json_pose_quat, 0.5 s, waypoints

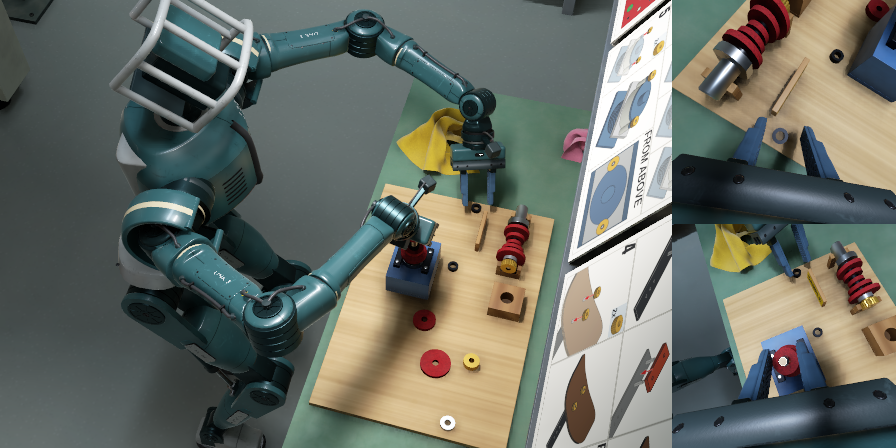R 482 -57 1025, 16 51 -84, 95 -31 -1, 31. L 600 122 912, 10 -54 -84, -98 -20 1, 43. Base. Camera 558 -1147 2521, -13 58 -80, 99 16 -4
{"right": {"position": [0.482, -0.057, 1.025], "rotation": [0.167, -0.778, -0.562, -0.224], "gripper": 0.031}, "left": {"position": [0.600, 0.122, 0.912], "rotation": [0.183, 0.742, -0.606, 0.218], "gripper": 0.043}, "base": [0.000, 0.000, 0.000]}

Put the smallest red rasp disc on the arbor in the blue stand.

{"right": {"position": [0.483, -0.058, 0.996], "gripper": 0.021}}
